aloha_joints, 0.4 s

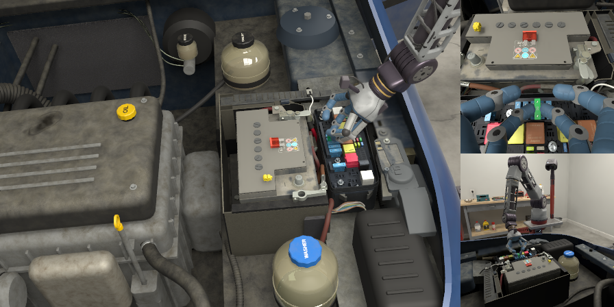R joints 53 40 124 -71 -35 114, 734 -356 13, 69 0 -73, -1 -100 0, 38, tips 18 -27 131, 18 27 131, -18 10 147, -18 -10 147. Torso joints 388. Camera 923 535 889, 5 -70 -72, -99 4 -11
[0.918, 0.694, 2.158, -1.231, -0.615, 1.982, 0.30, 0.018, -0.027, 0.131, 0.018, 0.027, 0.131, -0.018, 0.010, 0.147, -0.018, -0.010, 0.147, 0.388]

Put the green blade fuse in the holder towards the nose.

[0.916, 0.686, 2.161, -1.236, -0.613, 1.990, 0.30, 0.018, -0.027, 0.131, 0.018, 0.026, 0.131, -0.018, -0.010, 0.137, -0.018, 0.010, 0.137, 0.388]
